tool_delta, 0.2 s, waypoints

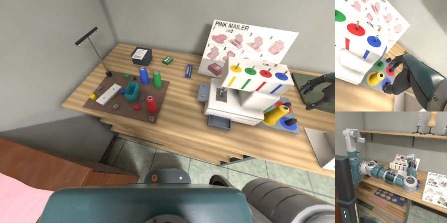R 509 325 250, 0 100 1, 36 -1 93, 62, tips 15 8 125, 24 85 126, 6 85 125, -10 39 63, -21 39 58. Base. Head 0 59. Camera 542, 0 86 52, 100 0 0

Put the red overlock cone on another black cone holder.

R523483454501500499499t500500500i500500500m500500500r500500501l500500501 B500500500
